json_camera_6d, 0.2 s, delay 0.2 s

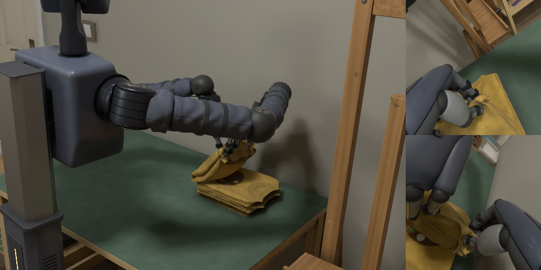R 148 23 1764, -3 92 38, -75 -27 60, 3, tips 18 36 125, 21 56 127, 1 53 126, -13 48 122, -28 49 110. L 72 54 1655, -3 92 38, -84 -23 49, 6, tips 14 -29 124, 22 -49 125, 4 -49 126, -13 -47 122, -27 -49 109. Base. Camera 858, 3 -92 -38
{"right": {"position": [0.148, 0.023, 1.764], "rotation": [-0.657, 0.269, -0.704, -0.753, -0.274, 0.598], "gripper": 0.003, "thumb": [0.018, 0.036, 0.125], "index": [0.021, 0.056, 0.127], "middle": [0.001, 0.053, 0.126], "ring": [-0.013, 0.048, 0.122], "little": [-0.028, 0.049, 0.110]}, "left": {"position": [0.072, 0.054, 1.655], "rotation": [-0.544, 0.306, -0.781, -0.838, -0.233, 0.493], "gripper": 0.006, "thumb": [0.014, -0.029, 0.124], "index": [0.022, -0.049, 0.125], "middle": [0.004, -0.049, 0.126], "ring": [-0.013, -0.047, 0.122], "little": [-0.027, -0.049, 0.109]}, "base": [0.000, 0.000, 0.000]}

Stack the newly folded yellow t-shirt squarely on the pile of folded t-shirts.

{"right": {"position": [0.167, 0.049, 1.758], "rotation": [-0.650, 0.272, -0.709, -0.759, -0.272, 0.591], "gripper": 0.000, "thumb": [0.022, 0.081, 0.098], "index": [0.019, 0.026, 0.113], "middle": [0.005, 0.040, 0.119], "ring": [-0.013, 0.047, 0.122], "little": [-0.028, 0.049, 0.110]}, "left": {"position": [0.092, 0.083, 1.648], "rotation": [-0.537, 0.308, -0.785, -0.843, -0.231, 0.486], "gripper": 0.000, "thumb": [0.021, -0.073, 0.102], "index": [0.018, -0.024, 0.111], "middle": [0.005, -0.035, 0.118], "ring": [-0.013, -0.046, 0.121], "little": [-0.027, -0.049, 0.109]}, "base": [0.000, 0.000, 0.000]}
